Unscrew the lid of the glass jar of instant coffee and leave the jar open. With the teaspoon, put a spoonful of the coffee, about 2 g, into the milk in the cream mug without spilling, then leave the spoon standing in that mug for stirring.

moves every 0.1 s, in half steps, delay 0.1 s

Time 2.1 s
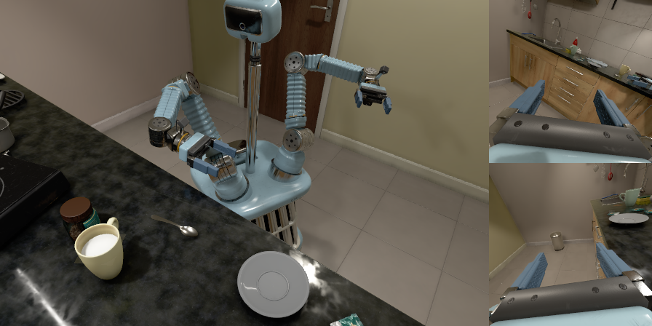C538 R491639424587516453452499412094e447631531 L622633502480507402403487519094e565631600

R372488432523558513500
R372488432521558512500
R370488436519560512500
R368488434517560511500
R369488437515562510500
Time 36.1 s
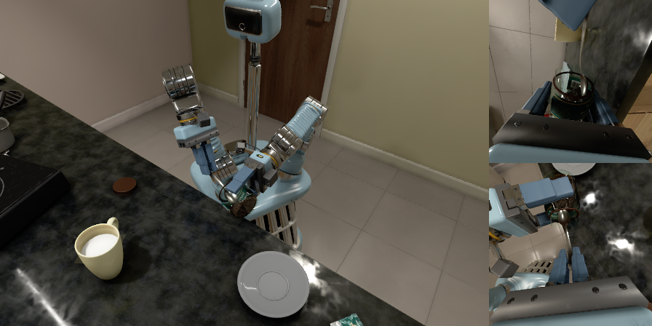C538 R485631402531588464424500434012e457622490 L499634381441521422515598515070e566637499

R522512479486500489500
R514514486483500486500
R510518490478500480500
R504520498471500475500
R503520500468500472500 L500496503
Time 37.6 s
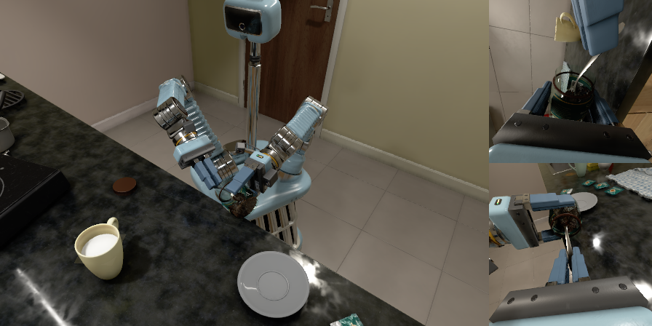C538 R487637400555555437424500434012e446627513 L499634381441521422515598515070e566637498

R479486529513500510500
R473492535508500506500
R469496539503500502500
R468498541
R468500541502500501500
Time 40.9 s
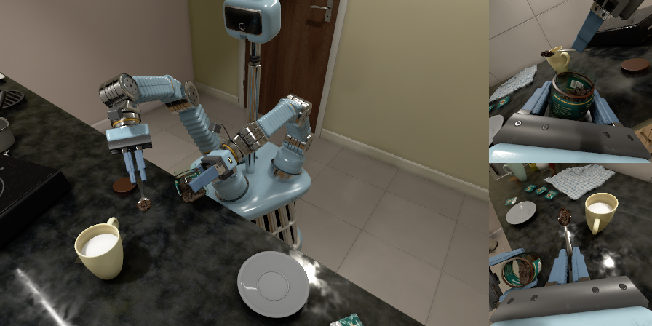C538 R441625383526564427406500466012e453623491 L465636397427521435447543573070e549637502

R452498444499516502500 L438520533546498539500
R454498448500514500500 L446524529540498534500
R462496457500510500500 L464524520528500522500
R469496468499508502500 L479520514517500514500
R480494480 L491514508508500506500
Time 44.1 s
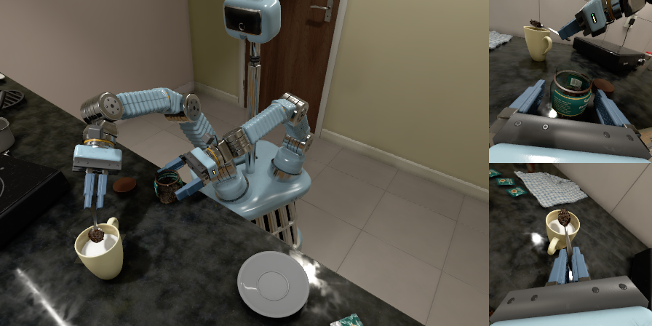C538 R423626366505554416419454465012e454625481 L456643406422521441439500580094e551635505

R477486490486474560500 L572462557
R479482491490476561500 L577460558
R483478489493476563500 L577458561
R485474490496476563500 L574460558
R490472490496476563500 L561466548
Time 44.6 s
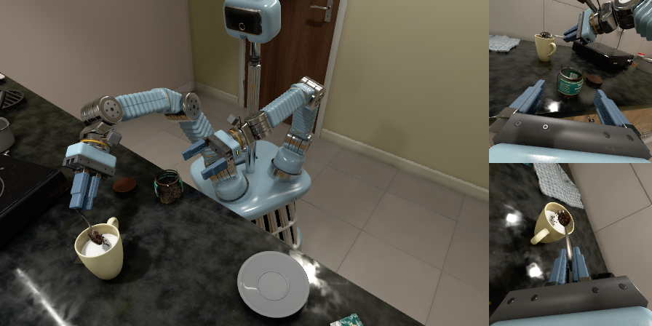C538 R419623363498548412460419457012e455625480 L473634419422520441439500579094e567625518

R493472489497476562500 L546474536
R497474488499476563500 L524486521
R501474486502476562500 L510492510
R505476484506474561500 L503496502
R508478483509474560500
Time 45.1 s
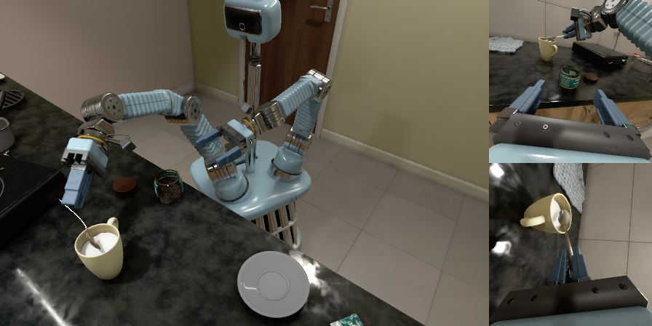C538 R418618360492546411507412454012e456625477 L479631424422521441439500580094e572622524

R512480484509474560500
R516482482507474562500
R522488482509474560500
R526494480510472561500
R530502481511472560500
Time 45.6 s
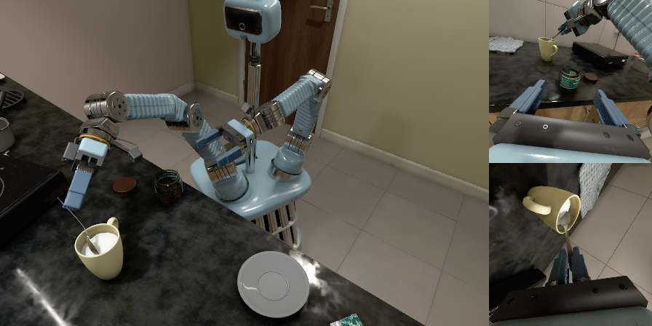C538 R422615354488548413562435456012e458628468 L479631424422521441439500580094e572622524

R530506481513472558500
R536512480513472558500
R539516480514470557500
R540522481514470557500
R538526484515472552500
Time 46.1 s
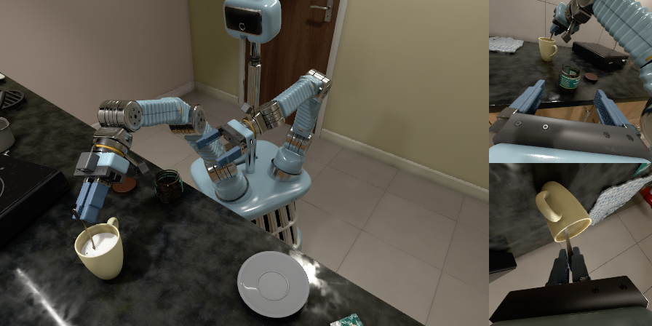C538 R429618350485550415590472468012e461628466 L479631424422521441439500580094e572622524

R531528489512480540500
R522524495507486526500
R511516499
R503508502
R500502503500500500500
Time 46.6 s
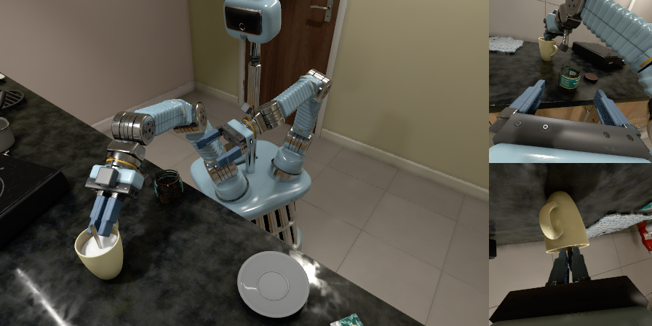C538 R434625347483552416598498479012e462627467 L479631424422521441439500580094e572622524

hold
hold
hold
hold
R499496504500500500511
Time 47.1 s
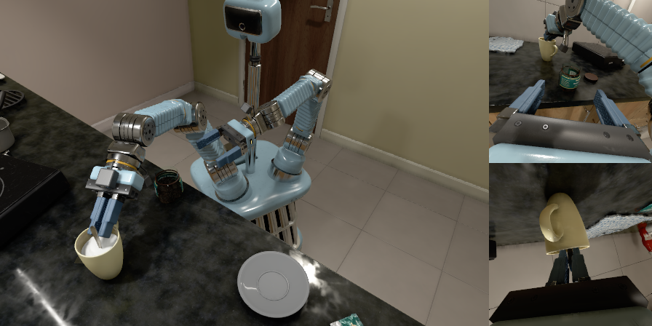C538 R434625347483552416598498479012e462627467 L479631424422521441439500580094e572622524

R499496507
R500492510
R505486517
R508474532
R511466547498500499512
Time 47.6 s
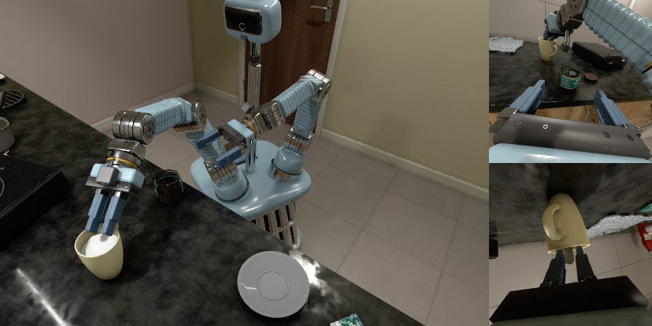C538 R434624349483552416598498479023e461627469 L479631424422521441439500580094e572622524

R512464566497504488500
R516468576497510472515
R514476582495518445500
R512482581494524424517
R508484577493530408500
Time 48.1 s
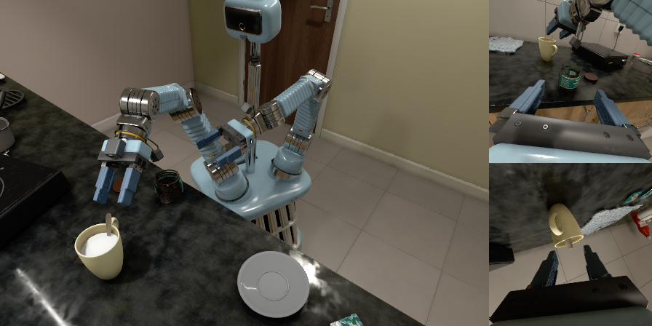C538 R437618366491553416590468470064e454624486 L479631424422521441440500580094e572622524

R506480576497532404517
R502472575501534399500
R502468575505532400512
R502466575508534399500
R501466577512532400500
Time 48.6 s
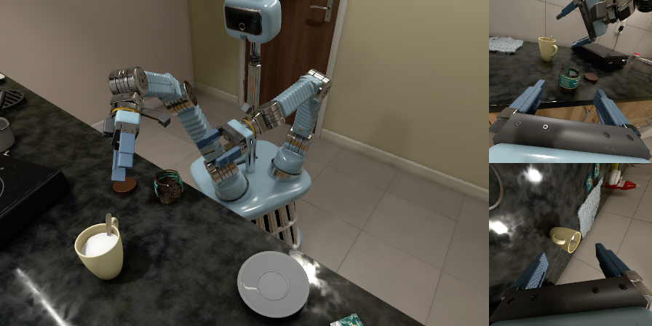C538 R438612383511553416530418452092e449624498 L479631424422521441440500580094e572622524

R503472577517532401500
R506482576522532401500
R513504577526532403500e486508550
R519524576530532404500e485512567
R526552574533530406500
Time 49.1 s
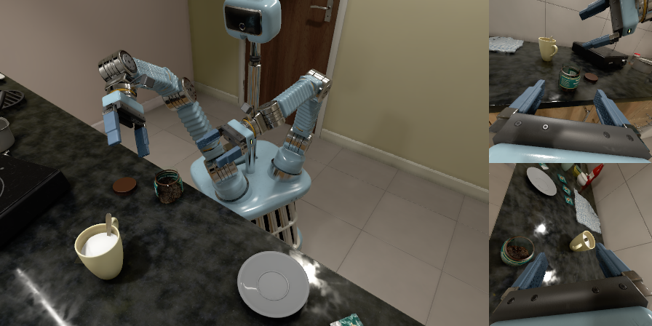C538 R439610399529551419459430441092e447625505 L479631424422521441439500580094e572623524

R532570569535528413500
R536586561534524422500
R536588554530520432500
R529572538524514450500
R520548526518508468500
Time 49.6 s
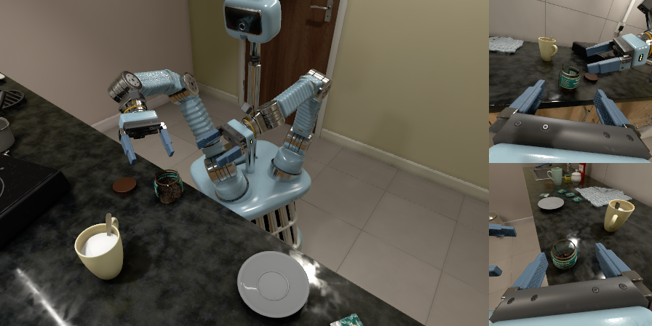C538 R447628413545547424418488444092e447629525 L479631424422521441440500580094e572623524

R512524514510504485500
hold
hold
hold
hold
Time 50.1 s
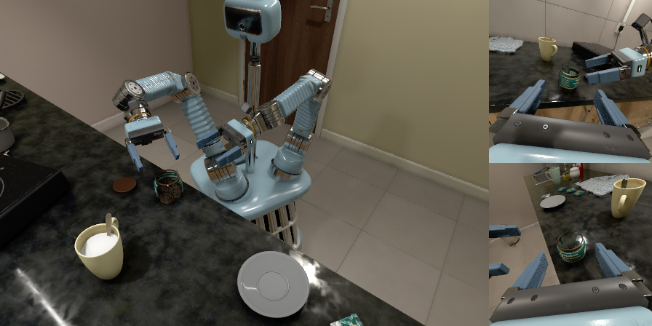C538 R449633415548547426416500446092e447630530 L479631424422521441439500580094e572623524

hold
hold
R506504492
R512514481
R523530465
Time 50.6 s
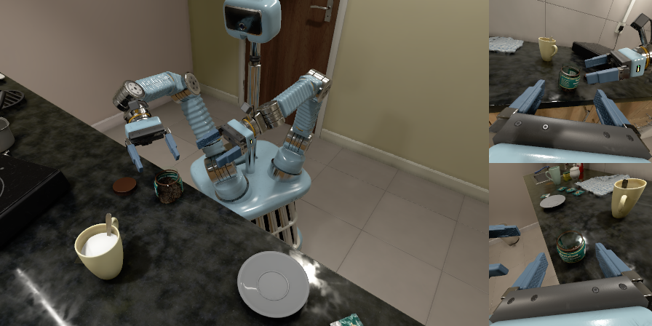C538 R449634414548547426416500445092e447630530 L479631424422521441439500580094e572623524

R530538455500500500496
R536540452
R532532456500500500496
R523520467
R515510481
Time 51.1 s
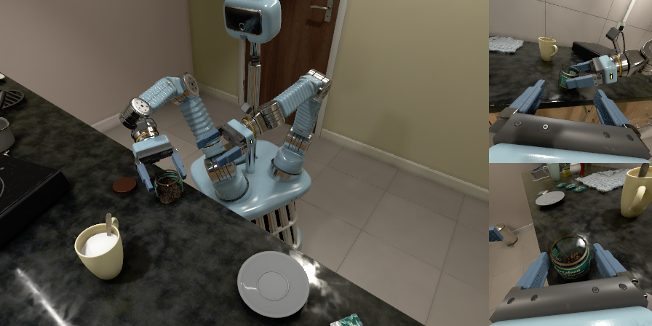C538 R456642404548547426416500445084e447629524 L479631424422521441439500580094e572623524

hold
R503500500
hold
hold
R500496503
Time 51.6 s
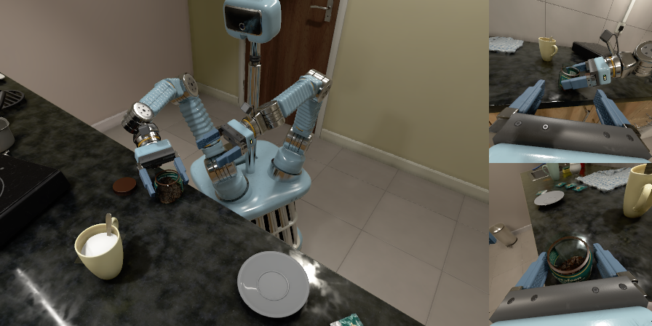C538 R457644402548547426416500445084e447628523 L479631424422521441439500580094e572623524

R500496503500500500460
R500496503500500500460
R500496503500500500460
R502496504500500500490
R500494503500500500490
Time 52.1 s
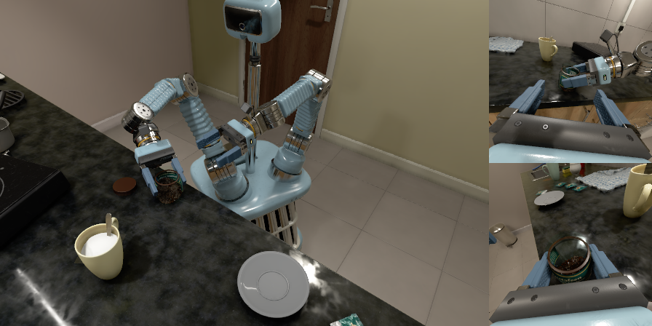C538 R457644402548547426416500445069e447628523 L479631424422521441439500580094e572623524

R499488502500500500490
R494480498500502500500
R478472485500512500500
R455466470502522501500
R427468450502534501500
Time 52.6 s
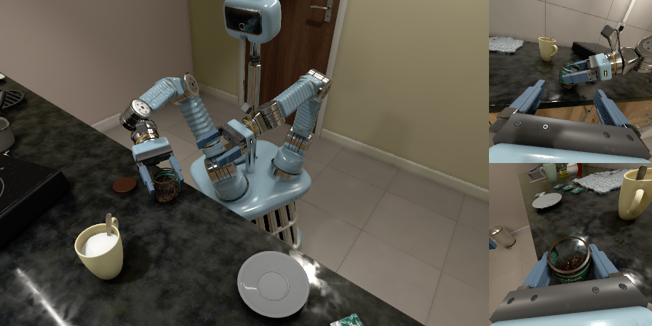C538 R453640399543548424413500451069e449627520 L479631424422521441439500580094e572623524

R408472435503542502500
R395482427502548501500
R393488426500550503500
R390498426497552500500
R393504429497552500500
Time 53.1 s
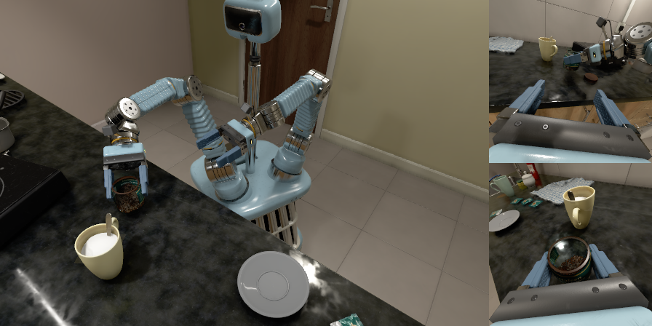C538 R432637384517550415402500481069e453623508 L479631424422521441439500580094e572622524

R395512433494548501500
R405516440494544501500
R428520456494534501500
R455520472497522500500
R480516490
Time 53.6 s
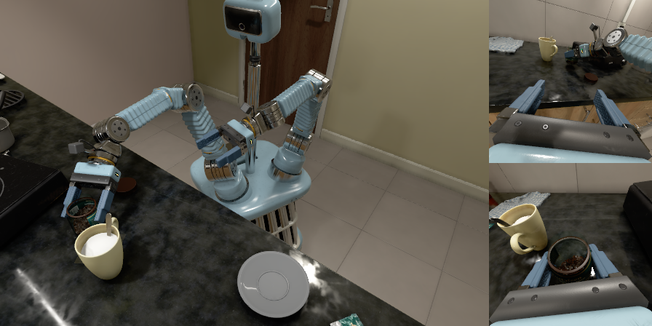C538 R411641370488548413401500514069e455622493 L479631424422521441439500580094e572622524

R494510498499504502500
hold
R500498503
hold
hold
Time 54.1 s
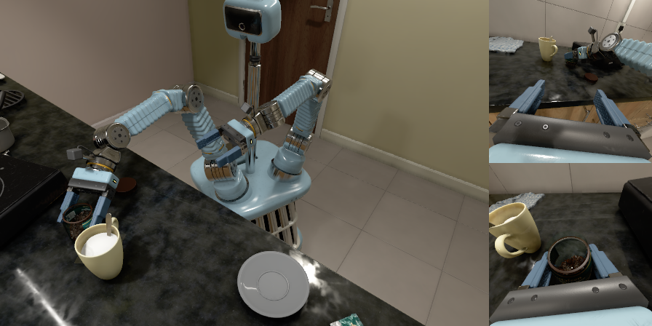C538 R410644369485547413401500517069e456622491 L479631424422521441439500580094e572622524

hold
R502498504500500500525
hold
hold
R502494504
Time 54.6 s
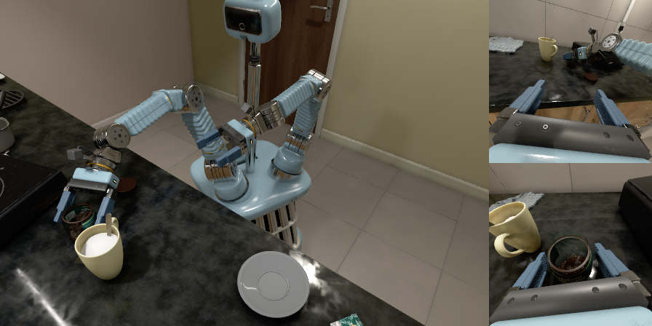C538 R410644369485547413401500517094e456622491 L479631424422521441439500580094e572622524

R503488515
R505478529
R508462547
R511450560
R512438568
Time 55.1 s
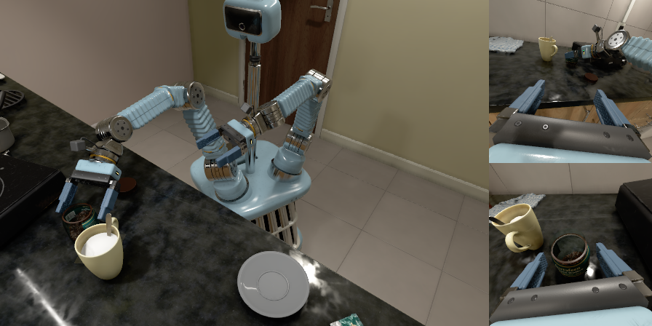C538 R411639376485547413402500517094e457621498 L479631424422521441439500580094e572622524

R512434568e508498552
R511444554
R507458539
R504478521
hold
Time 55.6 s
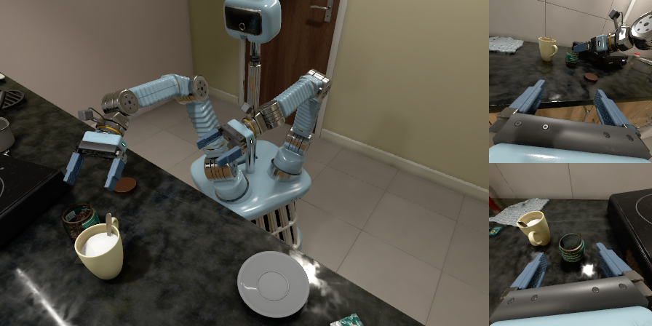C538 R413628387485547413401500517094e459621507 L479631424422521441439500580094e572623524

hold
hold
hold
hold
hold
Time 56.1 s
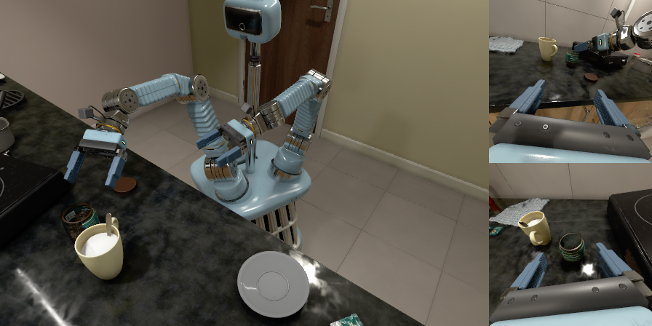C538 R413628387485547413401500517094e459621507 L479631424422521441439500580094e572623524

hold
hold
hold
hold
hold
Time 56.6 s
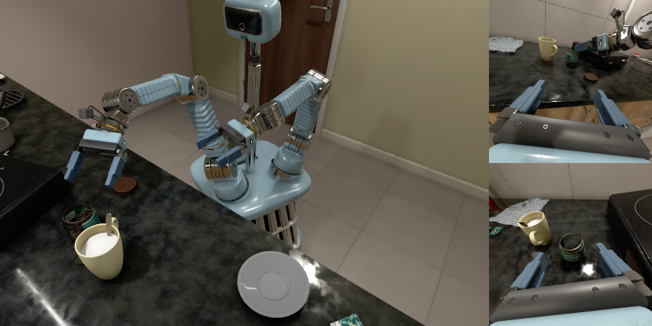C538 R413628387485547413401500517094e459621507 L479631424422521441439500580094e572623524

hold
hold
hold
hold
hold
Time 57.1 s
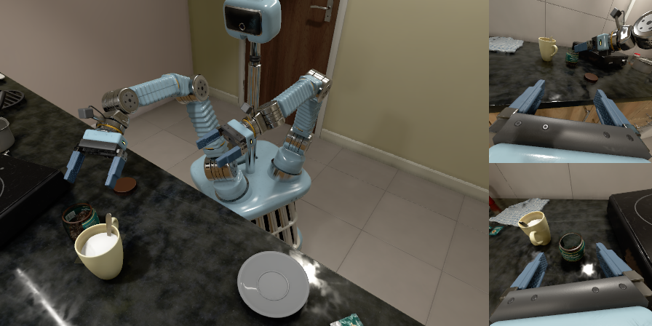C538 R413628387485547413401500517094e459621507 L479631424422521441439500580094e572623524

hold
hold
hold
hold
hold
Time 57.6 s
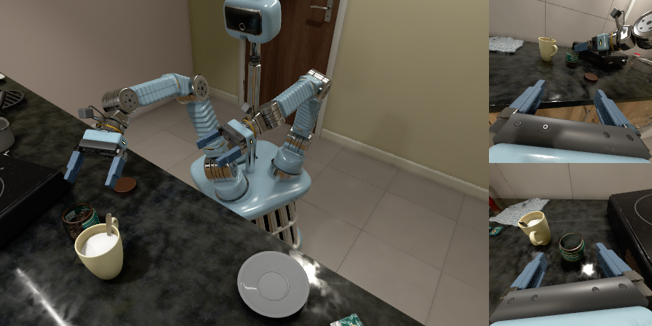C538 R413628387485547413401500517094e459621507 L479631424422521441439500580094e572623524

hold
hold
hold
hold
hold
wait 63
done
